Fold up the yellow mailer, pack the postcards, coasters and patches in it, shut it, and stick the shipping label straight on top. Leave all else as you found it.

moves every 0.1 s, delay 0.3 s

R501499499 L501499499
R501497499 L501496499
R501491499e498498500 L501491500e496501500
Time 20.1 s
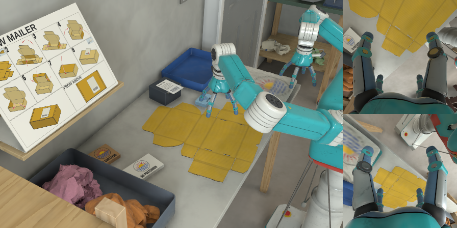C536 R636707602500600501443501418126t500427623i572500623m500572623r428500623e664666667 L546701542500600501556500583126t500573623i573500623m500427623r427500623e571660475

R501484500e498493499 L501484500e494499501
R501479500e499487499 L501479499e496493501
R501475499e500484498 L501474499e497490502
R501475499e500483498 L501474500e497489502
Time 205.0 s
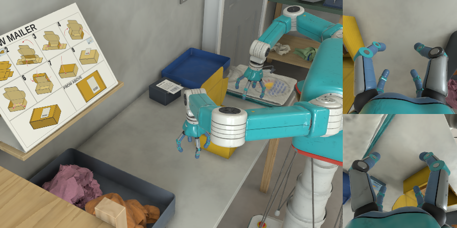C536 R592736624493600502449498414104t500441623i558500623m500558623r441500623e644669675 L523731518500600500525500403080t500547623i546500623m500454623r454500623e542656452

R463498528
R459499520
R455498513
R453499503
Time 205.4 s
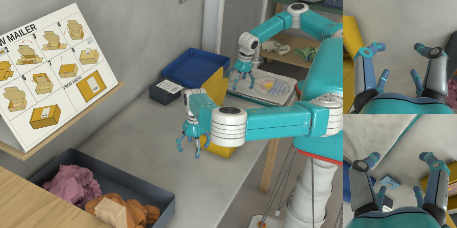C536 R581736642493600502450498414104t500441623i559500623m500558623r441500623e646667676 L523731518500600500525500403080t500547623i546500623m500454623r454500623e542656452

R455502495
R466513493
R478525493
R486531494
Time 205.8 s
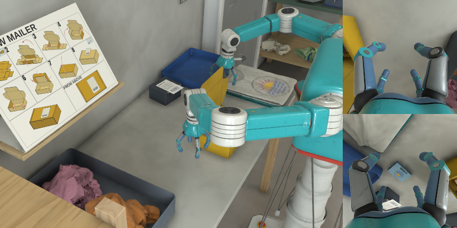C536 R561736647493600502450498414104t500441623i559500623m500558623r441500623e633670668 L523731518500600500525500403080t500547623i546500623m500454623r454500623e542656452

R489528495
R494516497500499500500
hold
hold
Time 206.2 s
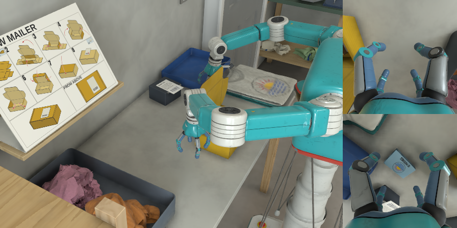C536 R550746644493600502450498414104t500441623i559500623m500558623r441500623e622677659 L523731518500600500525500403080t500547623i546500623m500454623r454500623e542656452

hold
hold
R501499500
R498503500500501500500
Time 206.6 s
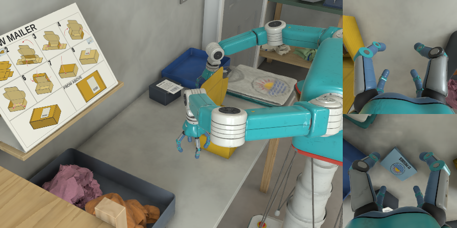C536 R548751643493600502450498413104t500441623i559500623m500558623r441500623e620680657 L523731518500600500525500403080t500547623i546500623m500454623r454500623e542656452

R493511500500502500500
R492515500
R496515500e494506492
R500514500
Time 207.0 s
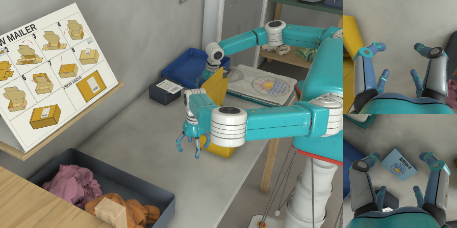C536 R547751643493600502450498413104t500441623i559500623m500558623r441500623e620680656 L523731518500600500525500403080t500547623i546500623m500454623r454500623e542656452

R501513500
R501510499
R501504499
hold
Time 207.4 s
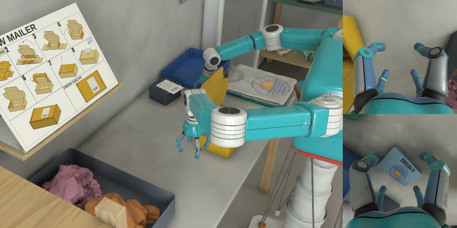C536 R545758644493600502449498414104t500441623i559500623m500558623r441500623e617684652 L523731518500600500525500403080t500547623i546500623m500454623r454500623e542656452

hold
hold
Rt500507500i495500500m500496500r504500500
hold
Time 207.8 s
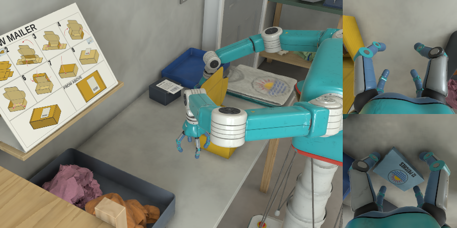C536 R545762643493600502449498414104t500441623i559500623m500558623r441500623e617686651 L523731518500600500525500403080t500547623i546500623m500454623r454500623e542656452

Rm500496500r504500500
Ri495500500m500495500r504500500
Ri495500500r504500500
Ri495500500m500495500r504500500
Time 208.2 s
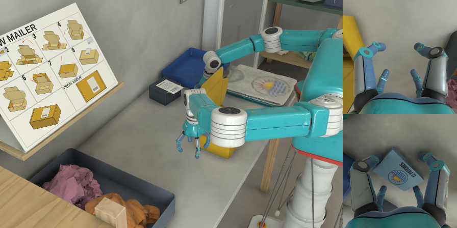C536 R545762643493600502449498414096t500446623i555500623m500556623r444500623e617686651 L523731518500600500525500403080t500547623i546500623m500454623r454500623e542656452

Rt500502500i495500500m500495500r504500500
Rt500503500i495500500m500495500r505500500
Rt500504500i495500500m500500499
Rt500499500i495500500m500501500r505500500
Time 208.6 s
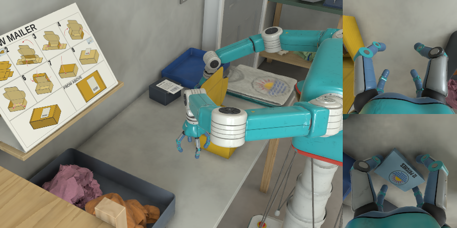C536 R545762643493600502449498414090t500448623i550500623m500551623r448500623e617686651 L523731518500600500525500403080t500547623i546500623m500454623r454500623e542656452

Rt500498500i495500500r505500500
Ri495500500r505500500
Ri495500500r505500500
Ri495500500r505500500
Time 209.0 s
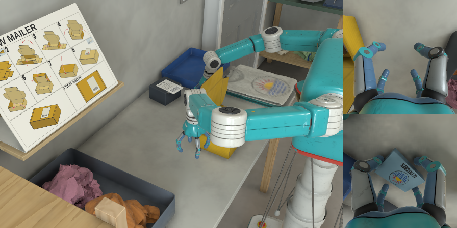C536 R545762643493600502449498414088t500449623i545500623m500551623r453500623e617686651 L523731518500600500525500403080t500547623i546500623m500454623r454500623e542656452

Ri495500500r505500500
Ri495500500r505500500
Ri495500500r505500500
Ri495500500r505500500
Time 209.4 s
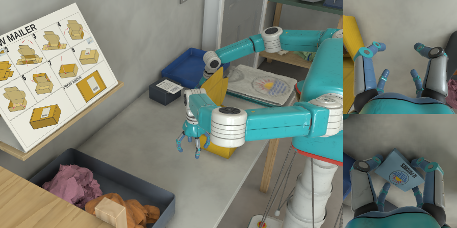C536 R545762643493600502449498414091t500447623i540500623m500551623r458500623e617686651 L523731518500600500525500403080t500547623i546500623m500454623r454500623e542656452

Ri495500500r505500500
Ri495500500r506500500
Rt500506500i495500499m500495500r505500499
Rt500512499i487500496m500486499r513500496
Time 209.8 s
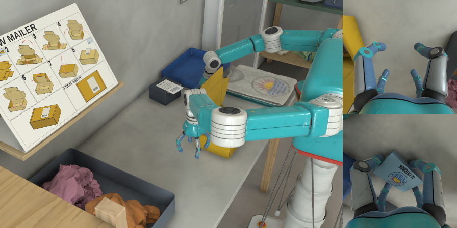C536 R545762643493600502449498414091t500447623i535500623m500551623r463500623e617686651 L523731518500600500525500403080t500547623i546500623m500454623r454500623e542656452

Rt500517499i480500493m500478498r520500493
Rt500516498i479500492m500478497r521500492
Rr520500493
hold
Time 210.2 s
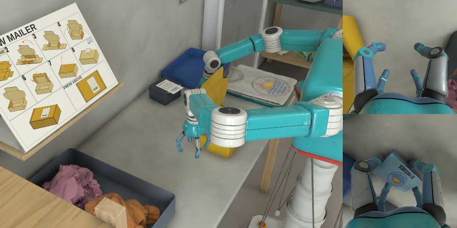C536 R545762643493600502449498414086t500450623i533500623m500549623r466500623e617686651 L523731518500600500525500403080t500547623i546500623m500454623r454500623e542656452

hold
R501488500t500515499
R502476500
R511464502
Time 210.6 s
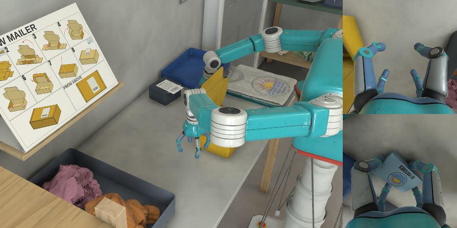C536 R545762643493600502449498414084t500451623i532500623m500548623r467500623e617686651 L523731518500600500525500403080t500547623i546500623m500454623r454500623e542656452

R521456504500501500500
R527453507
R530457507500500500500e527472525
R539473505
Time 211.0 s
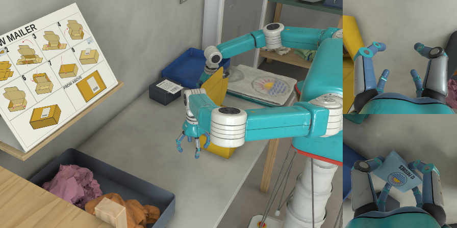C536 R547753644493600502449498414084t500451623i532500623m500548623r467500623e619681656 L523731518500600500525500403080t500547623i546500623m500454623r454500623e542656452

R549490502
R552499493
R550499484
R545499472
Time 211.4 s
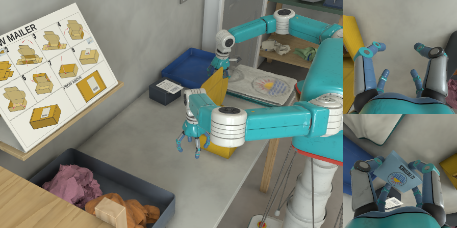C536 R561736647493600503448498414084t500451623i532500623m500548623r467500623e632669668 L523731518500600500525500403080t500547623i546500623m500454623r454500623e542656452

R539499464e513495505
R530499457
R521498452
R510499448
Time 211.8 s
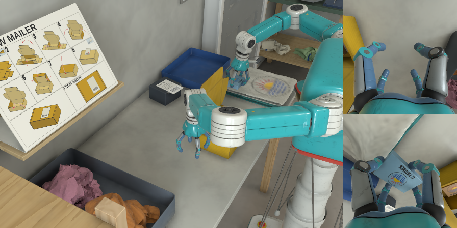C536 R583736641493600503448498414084t500451623i532500623m500548623r467500623e647668676 L523731518500600500525500403080t500547623i546500623m500454623r454500623e542656452

R500499447
R488499449
R479499452
R472499455499500500500
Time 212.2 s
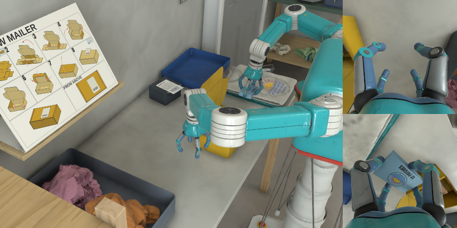C536 R593736621493600503448499414084t500451623i532500623m500548623r467500623e642669674 L523731518500600500525500403080t500547623i546500623m500454623r454500623e542656452

R468500458
R467500459e464503463
R466500460e466501459
R466501460
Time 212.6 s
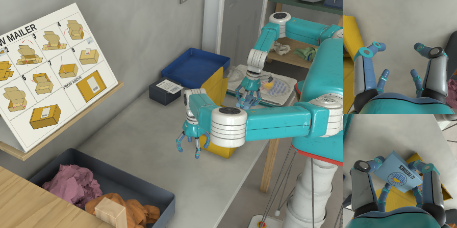C536 R584736599493600502448499414084t500451623i532500623m500548623r467500623e623673661 L523731518500600500525500403080t500547623i546500623m500454623r454500623e542656452

R470501463
R482499477
R495499492
hold
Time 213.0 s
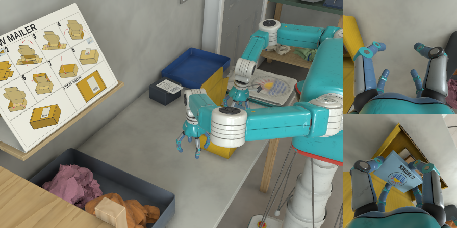C536 R569737581494600502448499414084t500451623i532500623m500548623r467500623e608674642 L523731518500600500525500403080t500547623i546500623m500454623r454500623e542656452

hold
R492510497
R484521495
R489526496
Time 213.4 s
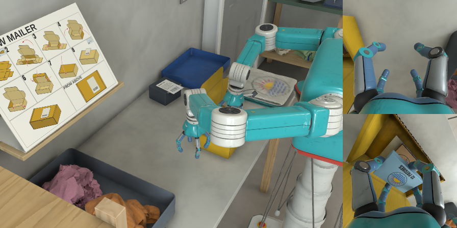C536 R565738575493600502448498414084t500451623i532500623m500548623r467500623e605675635 L523731518500600500525500403080t500547623i546500623m500454623r454500623e542656452

R497526498i480501493r520501494
R501520500
R501512500
hold
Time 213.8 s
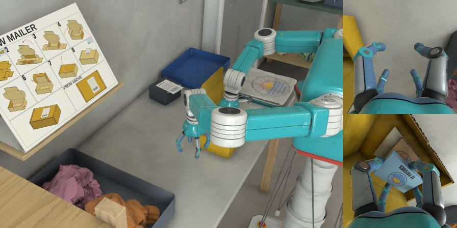C536 R560746573493600502448498414084t500451623i532500623m500548623r467500623e604680631 L523731518500600500525500403080t500547623i546500623m500454623r454500623e542656452

R501500500i480501493r520501494
Ri480501493r520501494
Ri480501493r520501494
R501499499i480501493r520501494
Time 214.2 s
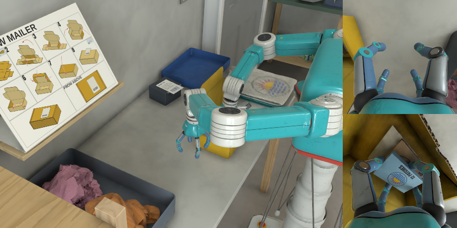C536 R560752573493600502448498414084t500451623i532500623m500548623r466500623e604684630 L523731518500600500525500403080t500547623i546500623m500454623r454500623e542656452

R501501499i480501493r520501494
R500502500i480501493r520501494
R501498500i480501493r520501494
Ri480501493r520501494
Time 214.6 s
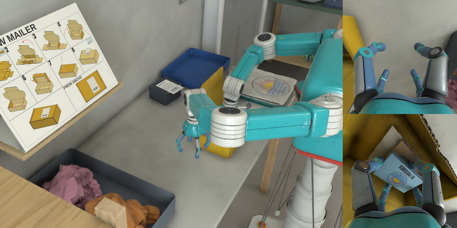C536 R560752574493600502448498414084t500451623i532500623m500548623r466500623e604684630 L523731518500600500525500403080t500547623i546500623m500454623r454500623e542656452

Ri480501493r520501494
Ri480502493r520502494
Ri480502493r520502494
Ri480502493r520502494
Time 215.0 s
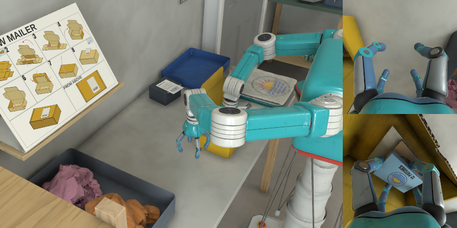C536 R560752573493600502448498414084t500451623i532500623m500548623r466500623e604684630 L523731518500600500525500403080t500547623i546500623m500454623r454500623e542656452

Rt500513499i483501495m500482498r517501495
Rt500505500i493501499m500492500r507501499
Rt500499500i501500500m500501500r499500500
Rt500498500i502500500m500502500r498500500
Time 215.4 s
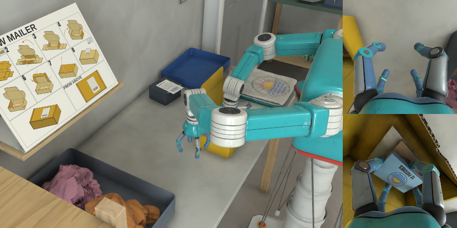C536 R560752573493600502448498414084t500451623i532500623m500548623r466500623e604684630 L523731518500600500525500403080t500547623i546500623m500454623r454500623e542656452

Rt500497500i503500500m500503500r497500500
Rt500497500i503500500m500503500r497500500
Rt500491500i516500500m500509500r484500500
Ri522500500m500509500r480500500
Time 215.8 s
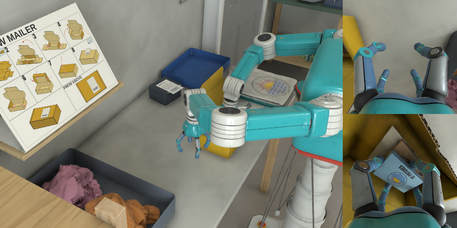C536 R560752573493600502448498414088t500449623i534500623m500550623r464500623e604684630 L523731518500600500525500403080t500547623i546500623m500454623r454500623e542656452

Rt500496500m500505500
Rt500502500i513500499m500500499
Rm500498500
Ri502500500
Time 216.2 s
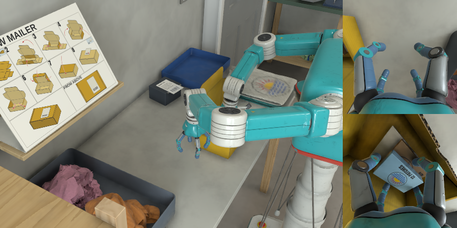C536 R560752574493600502448498414103t500441623i546500624m500557623r452500624e604684630 L523731518500600500525500403080t500547623i546500623m500454623r454500623e542656452

hold
Ri499500500
hold
R500490499500501500500
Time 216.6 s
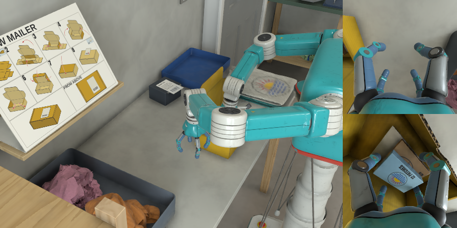C536 R560753574493600502448498414101t500443623i558500623m500557623r443500623e604684630 L523731518500600500525500403080t500547623i546500623m500454623r454500623e542656452

R500479499
R501468500
R501462500501500500500
R501472500
R501488499
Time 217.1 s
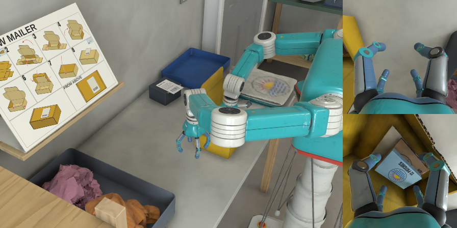C536 R560748573493600502448498415101t500443623i557500623m500557623r443500623e604682631 L523731518500600500525500403080t500547623i546500623m500454623r454500623e542656452

hold
hold
R511485516499503504500t500502500i498500500m500498500r502500500 L511487513504509504500
R521471532499506508500t500510500i490500500m500490500r510500500 L521476526507518507500
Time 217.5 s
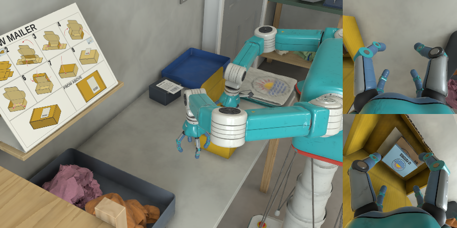C536 R560738573493600503448499415101t500443623i557500623m500557623r443500623e603676632 L523731518500600500525500403080t500547623i546500623m500454623r454500623e542656452

R525466538499507510500t500507501i489500501 L525472531508521509500
R524466536498507509500t500501500i498500500m500498500r501500500 L524473530509521509500
R523466536499507509500t500499500i497500500m500497500r503500500e533479540 L522473529509521508500
R523466536499507509500e536478537 L522473530508520508500e499489510
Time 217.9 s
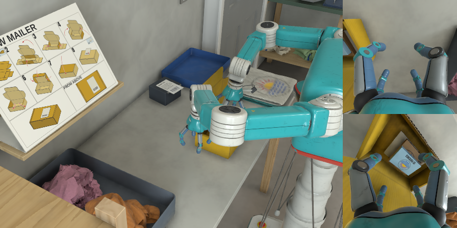C536 R564732580487599502444495417095t500446623i554500623m500554623r446500623e608673641 L527726524495600505511506401080t500547623i546500623m500454623r454500623e542654453

R516468534499505508500t500503500m500497500 L515474529507517507500e499489512
R504472531499504505500t500505500 L504476526505513505500
R487482525500502502500t500510499i486500498m500486498r514500498 L487485522503507502500
R476494520500501501500t500502500i499500500m500499500r501500500 L476495519
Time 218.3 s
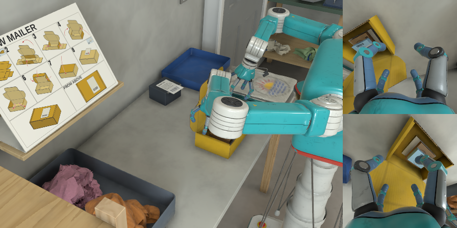C536 R574717597473596502437483424087t500449623i548500623m500549623r451500623e622664660 L536715538485597521478517404080t500547623i546500623m500454623r454500623e541650457

R482512512r498500500 L482512511
R494527504500501500500 L494527504
R500533499501502500500t500499500 L501533500500498501500
R500531498501505499500 L502530500500495500500
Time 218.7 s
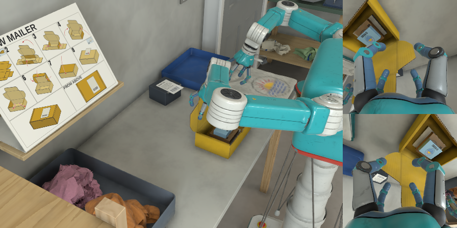C536 R569709609468595502435479427071t500456623i541500623m500541623r459500623e629660666 L532708549484595527466521408080t500547623i546500623m500454623r454500623e540648463

R500518494499515498500 L506518502498485499500e497507513
R501504490499525497500 L509504503496475499500e498498519
R503497487498528496500 L512496504497471498500e499495520
R503496486496529495500 L513496503497471495500e500496521
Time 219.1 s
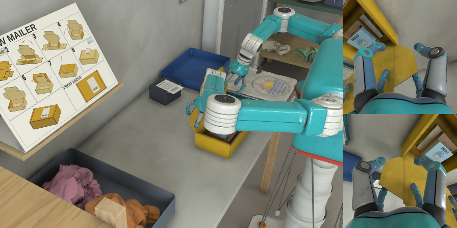C536 R567723609469595504432480429079t500453623i546500623m500546623r454500623e627668665 L530721550483595527469520407080t500547623i546500623m500454623r454500623e538656466

R501495486495529495500 L514495504498471494500
R501495485492529497500 L515495505500471492500
R501493484487526500500m500503500r503500500e499505499 L515493506505474489500m500498500
R500491485482523504500r505500500 L514491508511476486500r504500500
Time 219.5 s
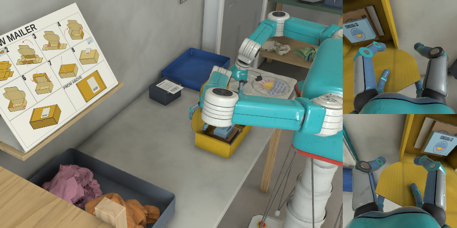C536 R568724605478597511409483463079t500453623i546500623m500545623r452500623e620670658 L534722552480597514509516402079t500547623i546500623m500454623r452500623e538654474

R497489485480521508500m500506500r506500500 L513490509515479485500m500496500r505500500
R495490484479519509500m500507500r507500500 L513490511517482485500m500495500r506500500
R494491485480515509500m500507499r508500500 L512491511517485486500m500495499r507500500
R495492488483511509500m500507499r509500500 L510492510515489488500m500496499
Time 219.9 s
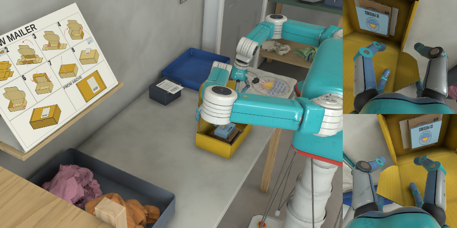C536 R568721598482598500402482504076t500453623i546500623m500543623r449500623e619673657 L540720555491598516550518415077t500547623i546500623m500456623r450500623e537656476

R498495494492505505500m500507499r510500500 Lr508500500
R502499500502498499500 L500499498499502501500r508500500
R505503506512491494500r509500500 L496504492490509509500r508500500
R508506512519485491500r507500499 L492506488484515514500m500501501
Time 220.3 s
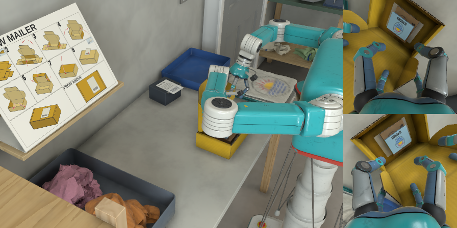C536 R565718591467592478409475533079t500453623i546500623m500546623r450500623e624679661 L545717560504592539572525435081t500547623i546500623m500452623r450500623e538661468

R508506514520481493500m500501500 L491505487485520515500m500502501e500487515
R508503513519478495500m500499500 L491502488488522515500e501487511
R507495510516479496500m500496501r501500500 L493495489490520513500m500502500r502500500
R506486507512483497500 L495486492493517509500r501500500
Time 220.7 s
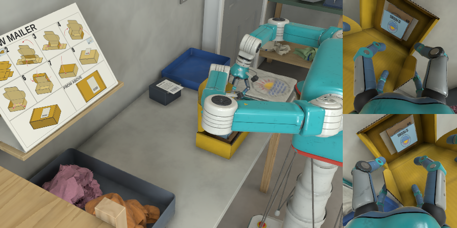C536 R567719594475596489404477518084t500453623i546500623m500551623r456500623e622676659 L543718557499596527561523424082t500547623i546500623m500451623r456500623e537658471

R503471504507490499500r498500500 L497471495496511505500r497500500
R503464501502495500500m500498500r496500501 L500463497499505502500r496500500
R502474500r495500501 L501474499r496500500
hold
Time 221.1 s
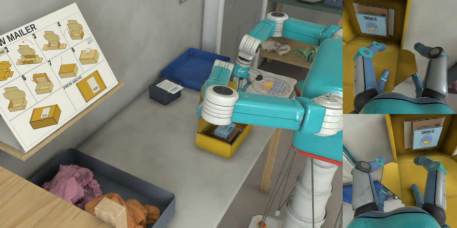C536 R570718600481598506403482484082t500453623i546500623m500548623r458500623e619669657 L540717552487598515531518407080t500547623i546500623m500453623r458500623e538653474

Rr498500500 L500498500
Lr499500500
R503499502 L503496499500500501500t500496500i496500500m500504500r504500500
R513498514 L509483499t500488500i488500500m500512500r512500500
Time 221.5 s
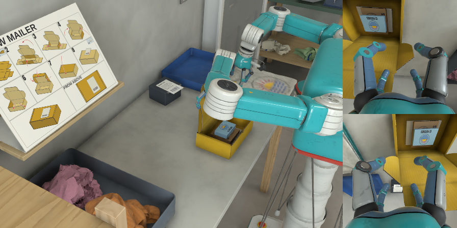C536 R570708600481598506404482479080t500453623i546500623m500547623r454500624e619663657 L540707552486598514527518405080t500547623i546500623m500453623r454500623e539648473

R523498527 L514470499500500500500t500488500i488500500m500512500r512500500
R528499532 L515466504499501499500t500488500i488500500m500512500r512500500
R524499532500498501500 L512469511499501497500t500488500i488500500m500512500r512500500
R502499532499489504500 L506474522499502495500t500487500i487500500m500512500r512500500e504488521
